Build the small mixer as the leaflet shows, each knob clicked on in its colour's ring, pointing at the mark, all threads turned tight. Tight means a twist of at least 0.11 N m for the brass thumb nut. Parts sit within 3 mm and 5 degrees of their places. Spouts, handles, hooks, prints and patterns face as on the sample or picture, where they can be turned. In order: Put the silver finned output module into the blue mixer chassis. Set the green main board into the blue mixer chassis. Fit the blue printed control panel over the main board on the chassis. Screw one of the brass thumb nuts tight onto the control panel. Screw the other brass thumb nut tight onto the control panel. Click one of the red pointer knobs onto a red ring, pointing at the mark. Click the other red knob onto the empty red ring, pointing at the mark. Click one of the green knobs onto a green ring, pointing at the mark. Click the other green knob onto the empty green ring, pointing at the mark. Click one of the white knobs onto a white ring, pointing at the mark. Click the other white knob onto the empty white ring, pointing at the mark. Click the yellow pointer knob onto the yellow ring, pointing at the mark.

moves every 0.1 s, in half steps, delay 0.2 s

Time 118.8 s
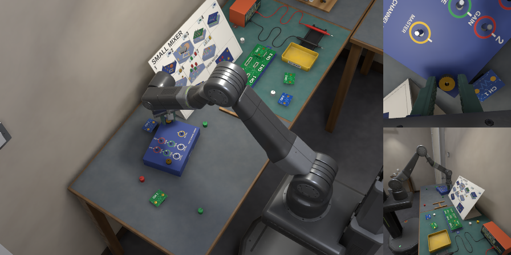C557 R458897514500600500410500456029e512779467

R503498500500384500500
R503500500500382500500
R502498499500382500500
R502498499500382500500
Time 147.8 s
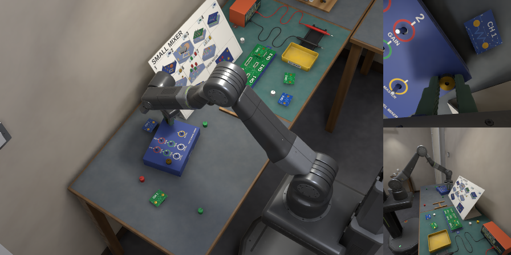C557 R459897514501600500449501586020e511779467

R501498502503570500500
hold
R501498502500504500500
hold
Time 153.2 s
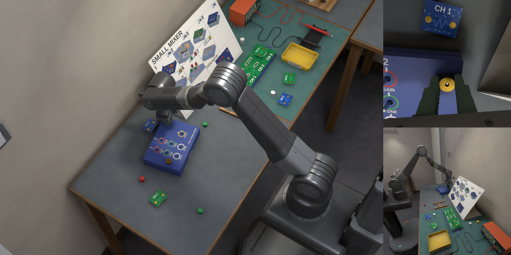C557 R458897514500600500522500597019e511779467

hold
hold
hold
hold
R502486499
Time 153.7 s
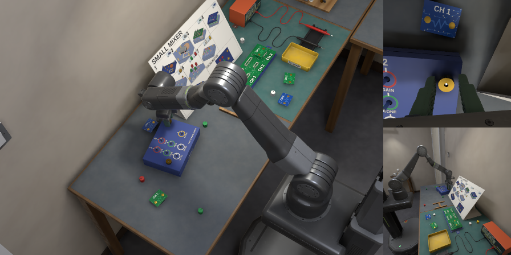C557 R458897515500600500522500598030e511779467

R502470499500500500506
R498450491498500507500
R494440479495502517500
R487456457492504532500
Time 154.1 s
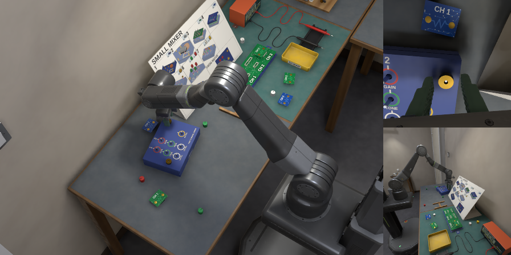C557 R458894515500600500522500598036e513778467

R475480436489508547500
R465492413491514560500
R461494401495522568500
R465496400503528559500
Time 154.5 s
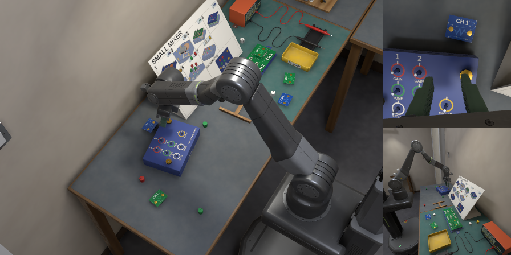C557 R455886506477597495524511596036e522769462

R470496409509532547500
R479498428510528533500
R490500452511520517500
R492500463510514510500
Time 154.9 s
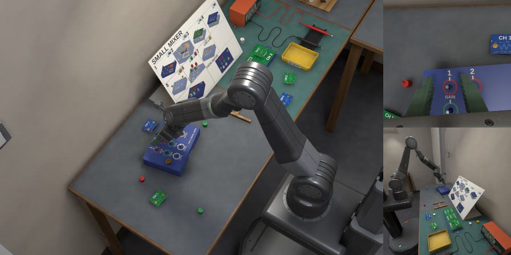C557 R447885487441581502533522592036e527762451

R490498465509514511500e494500477
R492498463509514508500e494502477
R489496460512518509500
R485498446516524508500
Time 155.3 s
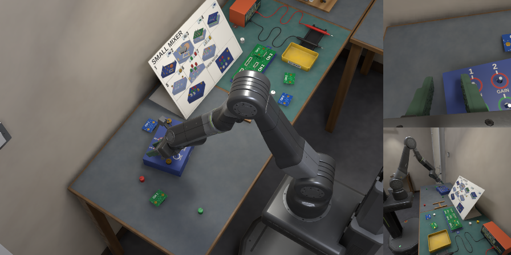C557 R444885476431570520545519587036e526762444

R487500434520530502500
R485510436520534500500
R483524442519538495500
R481546459515532493500
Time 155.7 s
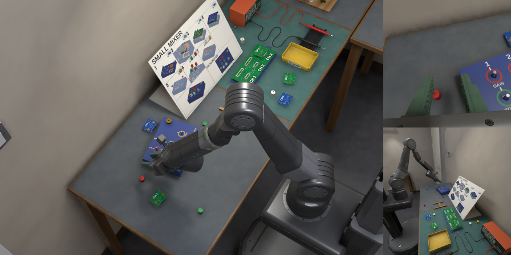C557 R441885464434564540559511580036e522763435

R479564489509522495500
R480562510503512498500
R487544513500504500500
R495522509
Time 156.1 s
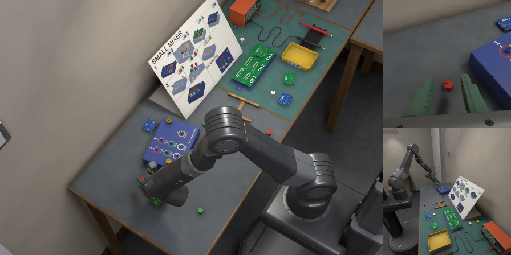C557 R437895456448560561576500564036e507774425

hold
hold
R503498500
hold
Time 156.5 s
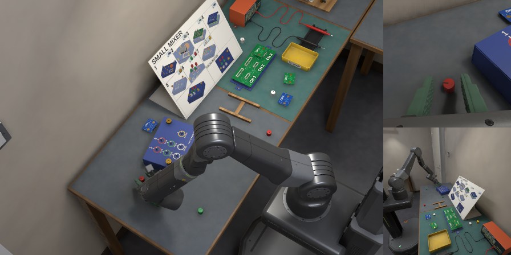C557 R434901458450560562578500563036e502779425

hold
hold
R502498503
hold
R503498500
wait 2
R502504503
R501512504
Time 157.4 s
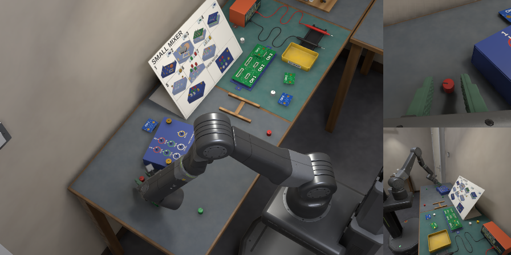C557 R434901458450560562578500563036e502779425

R498520507
R495522509500500500492
R496520508
R498514507
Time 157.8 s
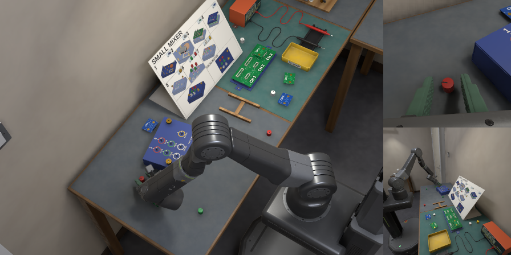C557 R434904459450560562578500563036e500782425

R501506504
hold
hold
R502498499498500501472
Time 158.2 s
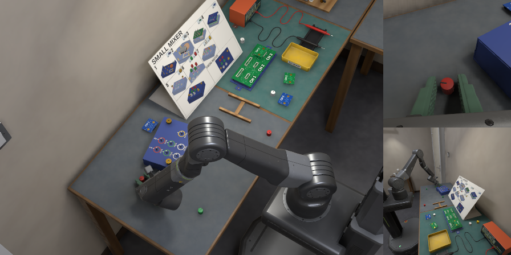C557 R433908460450560562578500563028e497784426

hold
hold
hold
hold
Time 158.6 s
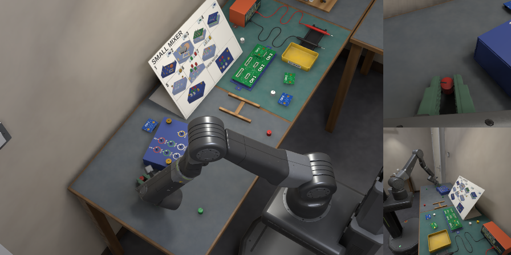C557 R433908460449560562578501563017e497784426

hold
R506488498
R511472491
R518450481502500499500
R524430476502502499500
R529420485501510502500
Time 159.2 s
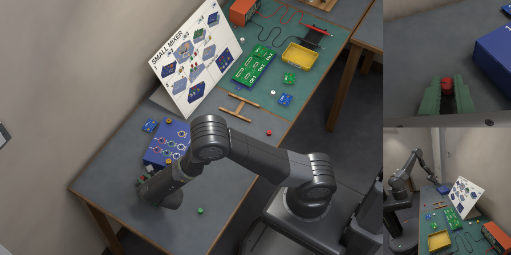C557 R434904459449560562578500563017e499782426

R532424505501520502500
R531442539501540502500
R531462572501558502500
R531482595503572500500
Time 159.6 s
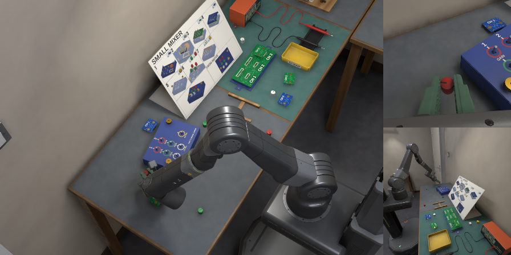C557 R440888457456559568584500554017e511771424

R532492602503578500500
R528496590500570500500
R526498571498558501500
R519502546498538501500
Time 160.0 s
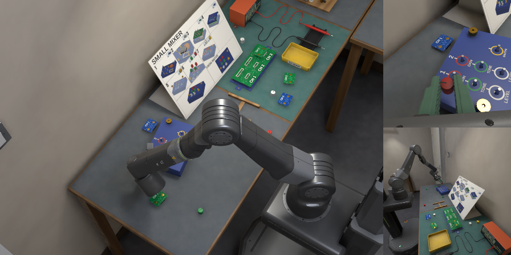C557 R447884477497559581600500503017e507774433

R511506524498520501500
R506504511500510500500
hold
hold
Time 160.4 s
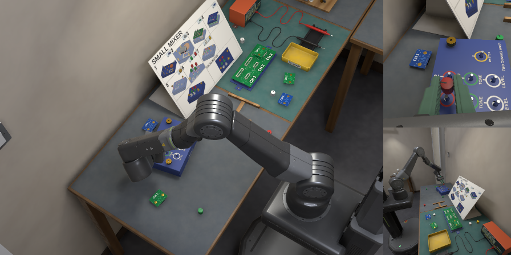C557 R450885486518560578597500478017e502779440

hold
R505502509498498501500
R509506521
R513510533498496501500
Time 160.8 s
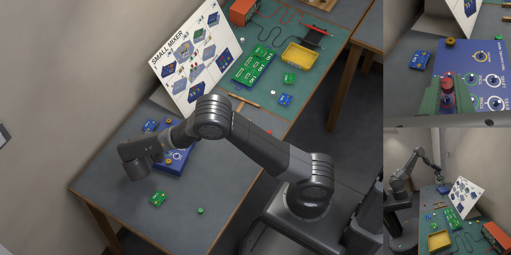C557 R449885486518560578597500477017e502780441

R514514537
R511514530500496500500
R508514517500498500500
R505512506
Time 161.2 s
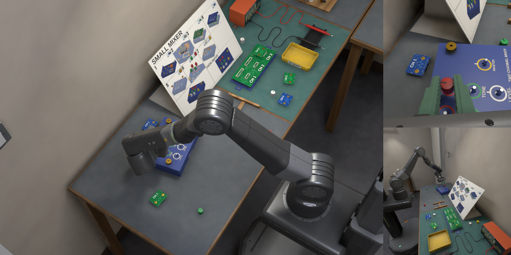C557 R452888493516560578598500479017e503780444

R502512503
hold
hold
hold
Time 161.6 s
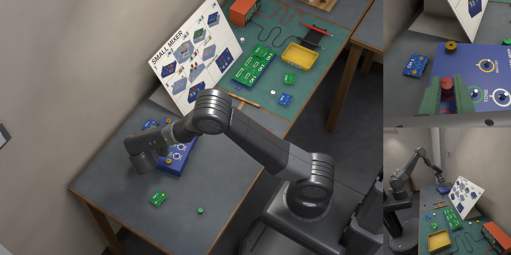C557 R452891495516560578598500480017e501782446

R502506499500496500500
R502514499500492500500
R503518500
R503518500
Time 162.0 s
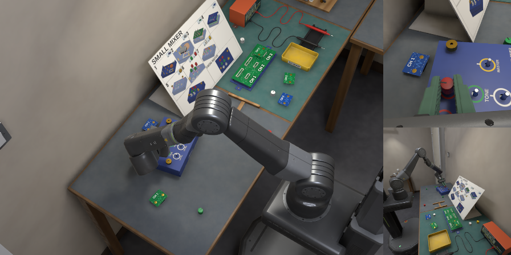C557 R452892495514560578598500482017e501782446

R503516500
R503518500
hold
hold
